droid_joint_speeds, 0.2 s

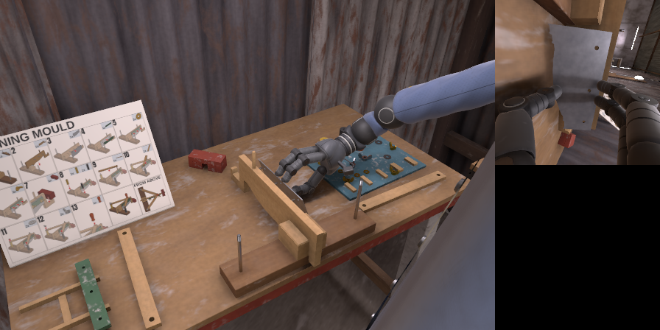R joints 58 64 -94 85 -17 52 37, 719 -333 889, 9 94 -32, -2 32 95, 60, tips 0 -39 177, 15 44 178, -15 42 178. Torso joints 832. Base. Camera 58 247 1593, 67 -45 -59, -58 -82 -3

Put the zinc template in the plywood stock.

[-0.30, -0.08, 0.22, -0.14, 0.33, 0.29, 0.15, 0.70, 0.000, 0.000, 0.000, 0.000, 0.000, 0.000, 0.000, 0.000, 0.000, 0.001, 0.000, 0.000, 0.00]
